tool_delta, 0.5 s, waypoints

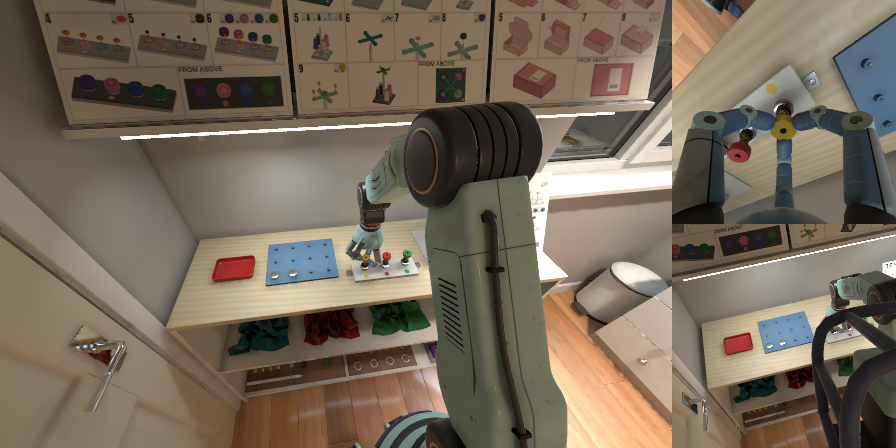R 96 599 496, 0 100 0, -53 0 85, 21, tips 0 -19 132, 16 9 132, -16 10 132. Base. Head -25 42. Camera 666, 0 67 74, 100 0 0

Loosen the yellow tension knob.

R499499499500500380485t500505497i492495494m508494495 B500500500
